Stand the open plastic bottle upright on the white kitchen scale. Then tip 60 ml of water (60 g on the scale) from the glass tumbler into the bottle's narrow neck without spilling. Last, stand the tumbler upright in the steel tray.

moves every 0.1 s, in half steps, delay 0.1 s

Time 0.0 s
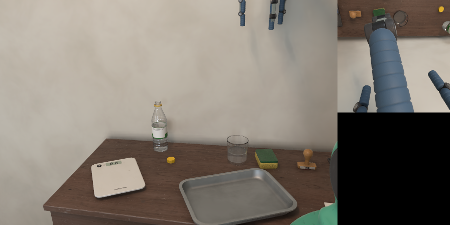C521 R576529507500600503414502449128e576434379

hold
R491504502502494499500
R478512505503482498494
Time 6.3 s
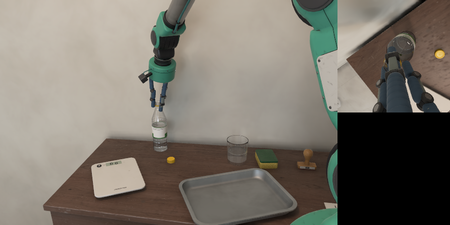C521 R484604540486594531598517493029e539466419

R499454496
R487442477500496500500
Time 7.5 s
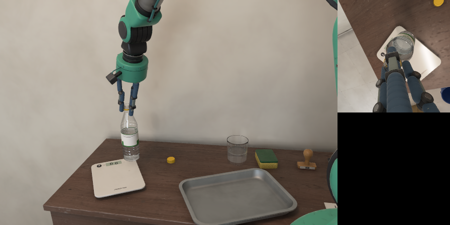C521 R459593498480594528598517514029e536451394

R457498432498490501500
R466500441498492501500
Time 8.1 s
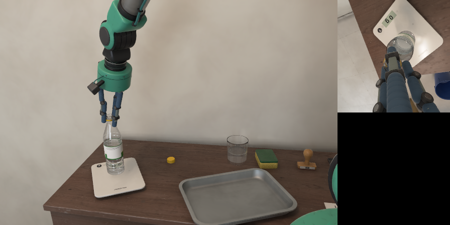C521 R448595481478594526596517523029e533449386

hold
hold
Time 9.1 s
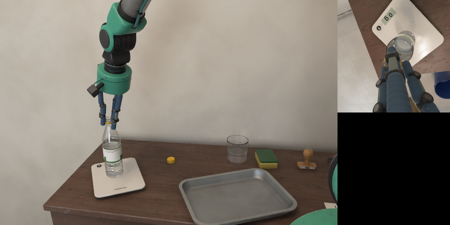C521 R447596480477594525596517523029e532449386

R500514500
R500518500
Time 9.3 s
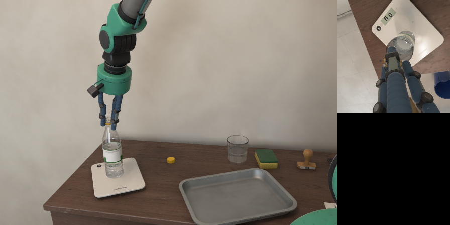C521 R447597480477594525596517523029e532450386

R500514500500500500536
hold
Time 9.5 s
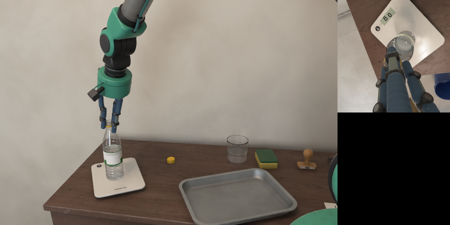C521 R447600480477594525596517523029e531451387

R500500497
hold
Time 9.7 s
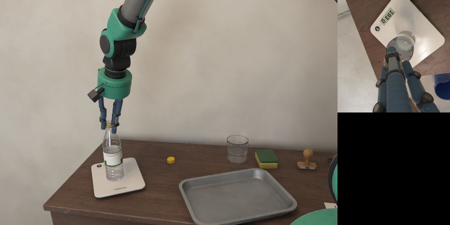C521 R447600481477594525596517523029e531451387

hold
hold
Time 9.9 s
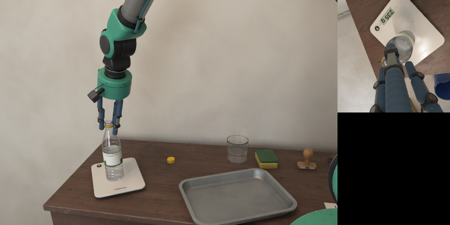C521 R447600480477594525596517523052e531451387

hold
hold
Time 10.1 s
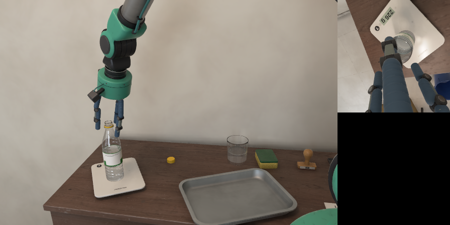C521 R447600480477594525596517523065e531451387

hold
hold
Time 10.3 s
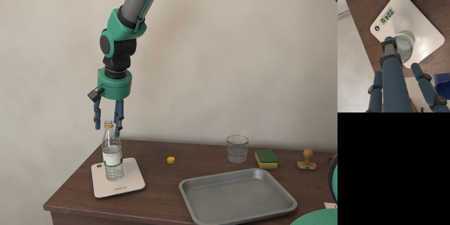C521 R447600480477594525596517523065e531451387

R505480496500500500505
R513458490500502500513
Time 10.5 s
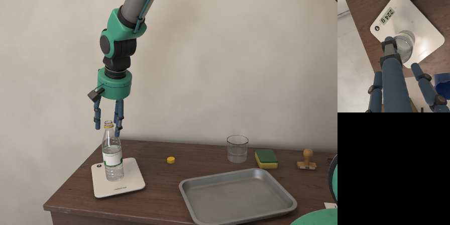C521 R447600480477594525596517523065e531451387

R528444488500506500500
R545450492498512501521
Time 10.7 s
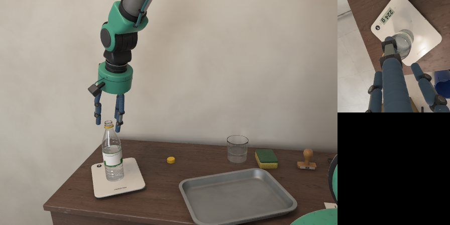C521 R449594479477594526596517522066e533449385

R569468506497524505500
R589486516496534508509
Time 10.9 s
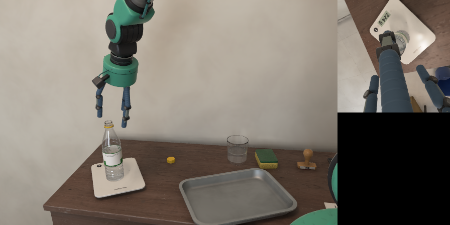C521 R455589479477594527597519516086e538445381

R600498523495540509500
R600500523495540507506
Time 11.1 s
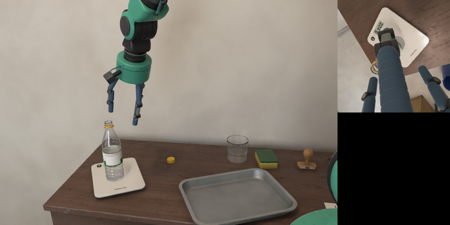C521 R466588481478593528597523502095e543443379

R600504523495540507500
R598508524495540507500
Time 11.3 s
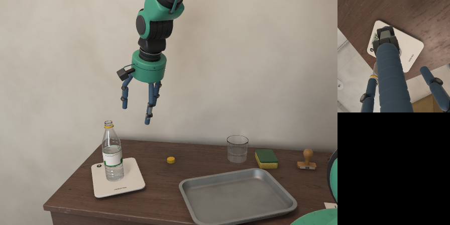C521 R477588483479593529596526486100e548442378

R599516521495540507500
R597522523497540505500
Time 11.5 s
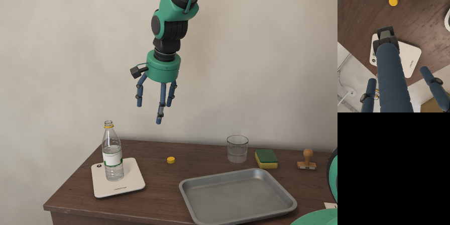C521 R488589486480593531591529471100e552441377

R599526521497538505500
R597524523498538507503
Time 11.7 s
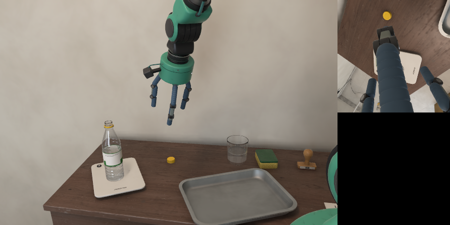C521 R498592488482593532585531458100e555441377

R599526521495540507500
R597524523495540507500
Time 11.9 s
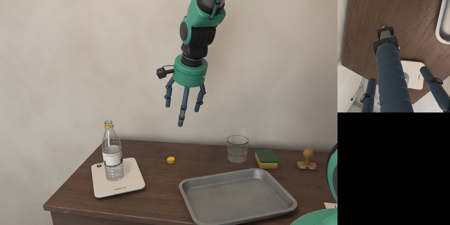C521 R509595490483593533577533445100e558441378

R598526524497540505500
R599526521497538505504
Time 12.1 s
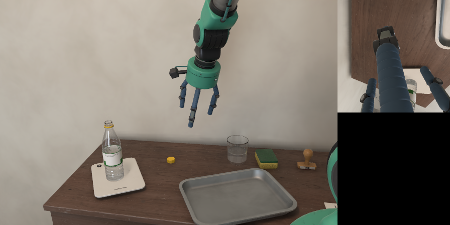C521 R520598493485593533567534434102e561442379

R599526521497538505500
R597524523497538505500
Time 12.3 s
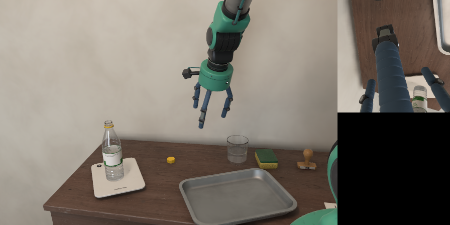C521 R531600495487593533555534424104e563442381

R596524521497538505500
R593524521497538505500
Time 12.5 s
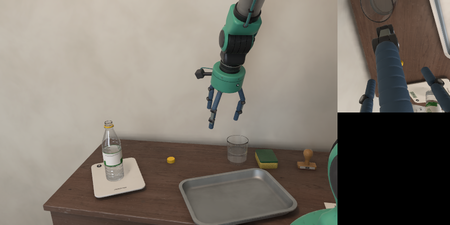C521 R541603497489594533543535416104e566443384

R582526519497534505500
R569530519498528504503
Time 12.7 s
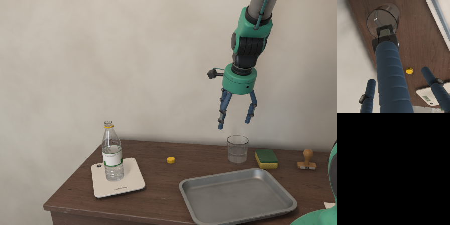C521 R551606500491594533529534411104e569444386

R545540521498518501503
R519548521500510500503
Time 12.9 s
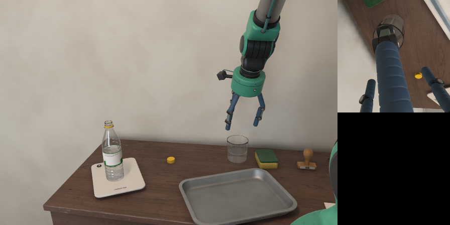C521 R558609502492594533520534408104e571446389

R504546518502504499503
R502536512
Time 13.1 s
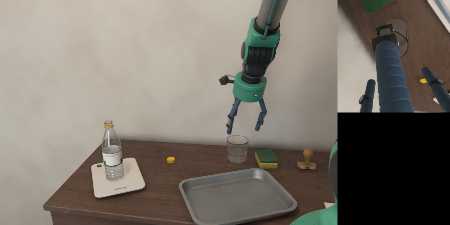C521 R559615504493594533517533407107e571448394

R499520508
hold
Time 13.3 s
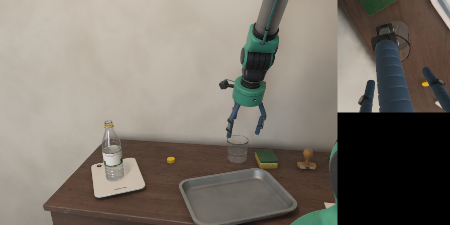C521 R559618505493594533518534408107e571451398

hold
hold
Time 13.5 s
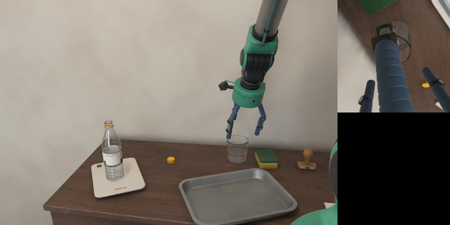C521 R559619505493594533518534408107e571451399

hold
hold
R501520504500500500496
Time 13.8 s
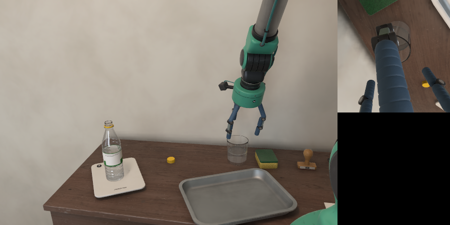C521 R559619505494594534518534408107e571451399

R500540510500500500494
R500552513
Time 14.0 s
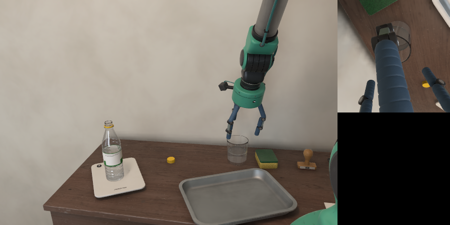C521 R559620506494594534518534408107e571452400

R497550512500500500496
R498544514
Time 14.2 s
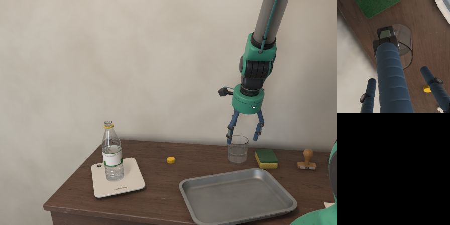C521 R559626507494594533518534408101e570455405

R497540512
R497530510
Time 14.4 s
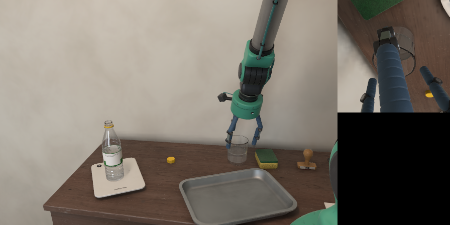C521 R559631509494594533518534408099e570459409

R499520508
R500510503
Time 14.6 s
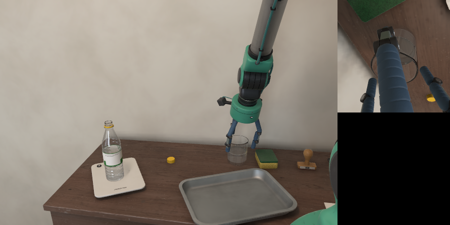C521 R559635510494594533518534408099e570461412

hold
hold
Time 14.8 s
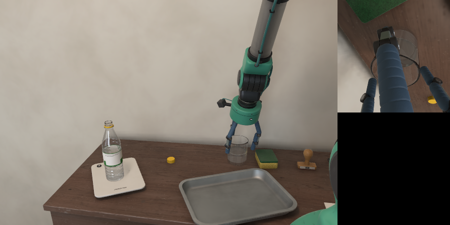C521 R559636510494594533518534408099e570462413

R500500500500500500461
R500500500
